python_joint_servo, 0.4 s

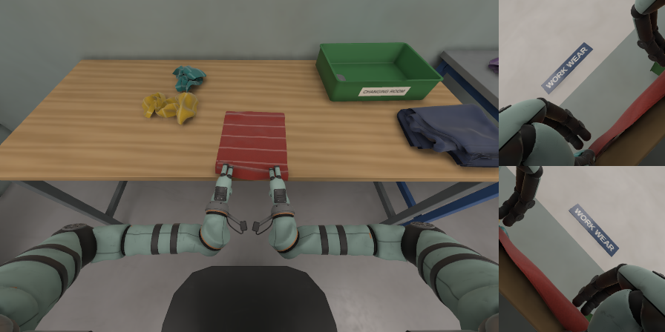R joints 38 35 -83 108 -28 -103 135, 450 -75 5, 82 3 -57, 57 3 82, 29, tips 13 19 104, 18 61 105, 3 61 105. L joints 38 35 -80 109 -31 -96 131, 454 63 10, 82 -8 -57, -57 6 -82, 13, tips 12 -35 99, 18 -61 105, 3 -61 105. Torso joints 224. Base. Head 0 48. Camera 141 0 535, 55 0 -83, 0 -100 0
right.servo_j([0.668, 0.606, -1.440, 1.890, -0.487, -1.792, 2.351])
right.gripper.move(0.029)
right.move_thumb(0.013, 0.019, 0.104)
right.move_index(0.018, 0.061, 0.105)
right.move_middle(0.003, 0.061, 0.105)
left.servo_j([0.656, 0.607, -1.405, 1.898, -0.548, -1.680, 2.286])
left.gripper.move(0.013)
left.move_thumb(0.012, -0.035, 0.099)
left.move_index(0.018, -0.061, 0.105)
left.move_middle(0.003, -0.061, 0.105)
torso.move(0.224)
base.move(0.000, 0.000, 0.000)
head.move(-0.001, 0.839)

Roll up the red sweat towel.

right.servo_j([0.667, 0.596, -1.450, 1.850, -0.504, -1.784, 2.378])
right.gripper.move(0.031)
right.move_thumb(0.013, 0.018, 0.105)
right.move_middle(0.004, 0.061, 0.105)
left.servo_j([0.653, 0.589, -1.412, 1.835, -0.572, -1.658, 2.322])
left.gripper.move(0.044)
left.move_thumb(0.014, -0.002, 0.105)
left.move_middle(0.003, -0.060, 0.105)
head.move(-0.002, 0.839)
